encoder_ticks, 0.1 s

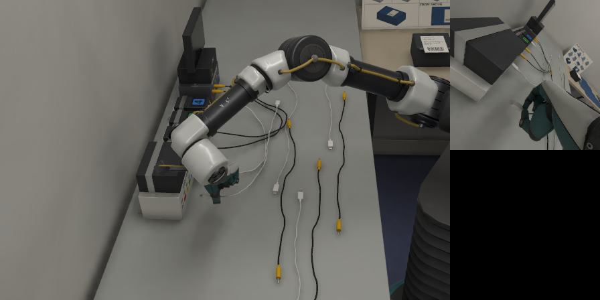R joints -35 139 61 -56 95 -47, 451 -520 914, -4 4 -100, -86 -51 1, 0, tips 16 39 108, 19 52 110, 7 45 63, -11 44 56, -22 42 51. Torso joints 193. Base. Camera 1172 141 1815, -60 -52 -62, -60 79 -8
1651,3629,2742,1406,3133,1509,0,16,39,108,19,52,110,7,45,63,-11,44,56,-22,42,51,193,0,0,2048

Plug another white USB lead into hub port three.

1651,3625,2745,1396,3139,1512,0,19,56,97,23,35,97,7,45,63,-11,44,56,-22,42,51,193,0,0,2048
